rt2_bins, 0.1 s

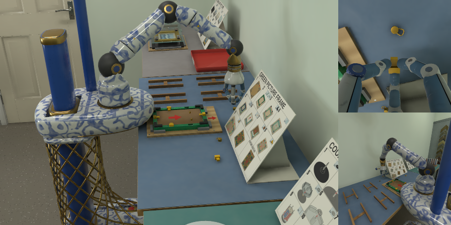R 598 21 76, 2 0 -100, 68 -73 1, 14, tips 0 -15 146, 13 6 146, -14 8 147. Base. Camera 218 -1694 901, 4 89 -45, 100 -7 -4

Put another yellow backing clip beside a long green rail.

0 112 119 128 128 128 133 255 128 126 129 128 128 128 128 128 129 128 128 128
